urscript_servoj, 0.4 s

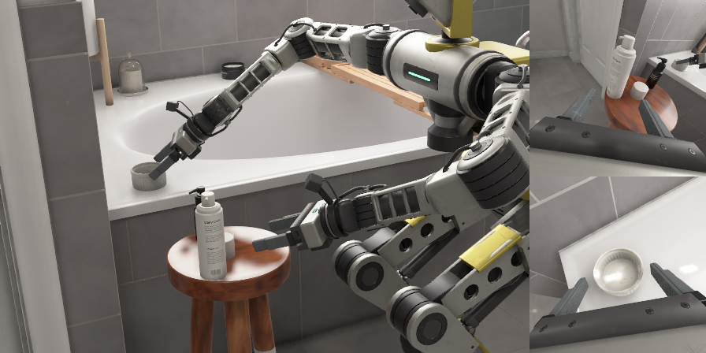R joints 86 81 -117 89 -151 26 -101, 512 -552 547, 71 -28 -64, -36 -93 0, 110. L joints 85 46 -122 121 -27 -36 110, 464 45 598, 68 -65 -35, -69 -73 0, 78. Torso joints 88. Camera 960 1260 1227, -35 -86 -36, -92 39 -4
servoj([1.5055, 1.4057, -2.0405, 1.5554, -2.6345, 0.4543, -1.7708]) # right
rq_move(0) # right
servoj([1.4875, 0.8020, -2.1326, 2.1083, -0.4764, -0.6206, 1.9237]) # left
rq_move(75) # left
set_torso([0.088])

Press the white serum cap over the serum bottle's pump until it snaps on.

servoj([1.5512, 1.5442, -1.9798, 1.9311, -2.6608, 0.6971, -1.7994]) # right
rq_move(7) # right
servoj([1.4878, 0.8019, -2.1327, 2.1085, -0.4755, -0.6207, 1.9231]) # left
